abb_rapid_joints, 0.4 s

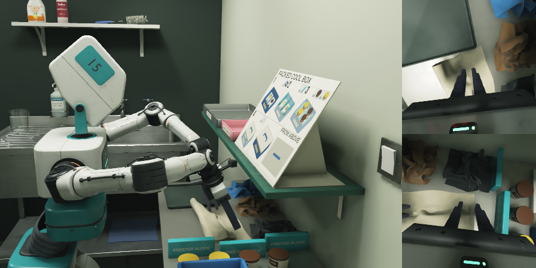R joints 109 37 -108 97 -99 69 -117, 589 -175 66, 44 0 -90, 0 -100 0, 38. L joints 113 9 -118 80 -74 67 -29, 552 32 31, 22 0 -98, 97 -6 22, 18. Torso joints 252. Base. Camera 280 -1344 673, 15 96 -24, 99 -15 1
T_ROB_R: MoveAbsJ [109.3,37.2,-108.4,97.4,-98.9,68.6,-117.1], vmax, fine, tool0;
T_ROB_R: g_MoveTo 38.2;
T_ROB_L: MoveAbsJ [112.6,9.3,-118.0,79.8,-74.4,66.5,-28.7], vmax, fine, tool0;
T_ROB_L: g_MoveTo 17.7;
Set_torso [251.7];
Set_base [0.0,0.0,0.0];

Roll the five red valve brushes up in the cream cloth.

T_ROB_L: MoveAbsJ [115.8,11.1,-116.3,82.4,-74.6,68.1,-32.1], vmax, fine, tool0;
T_ROB_L: g_MoveTo 21.7;
